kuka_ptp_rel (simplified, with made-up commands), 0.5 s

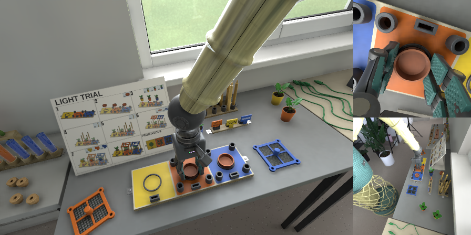R joints 127 -12 16 99 -12 -28 55, 720 15 38, -1 0 -100, 43 91 0, 49. Torso joints 600. Base. Camera 491 210 517, 61 -44 -66, -64 -77 -8

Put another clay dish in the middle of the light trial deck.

PTP_REL {A1 0.00, A2 -0.05, A3 -0.05, A4 -0.06, A5 0.25, A6 -0.04, A7 0.28}
GRIP(68.6)
